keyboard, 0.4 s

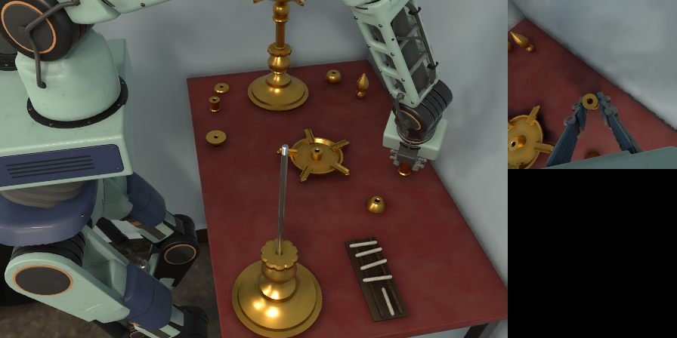R 310 706 723, 21 87 45, 91 0 -42, 24. Base. Camera 1466, 0 71 70, 100 0 0

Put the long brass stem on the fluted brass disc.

> a4 r17 s5 x15
